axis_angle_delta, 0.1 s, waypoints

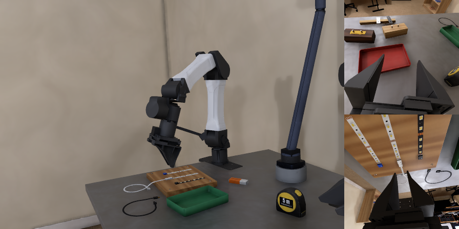R 329 -231 915, 31 -7 -95, 20 98 -1, 24. L 298 351 954, 78 -44 -44, -53 -85 -9, 75. Camera 934 770 1280, -52 -84 -17, -84 54 -7

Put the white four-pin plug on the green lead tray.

right position: 0.6 0.0 -0.6; rotation: 0.13 -0.89 0.45 0.1; gripper: 2.1
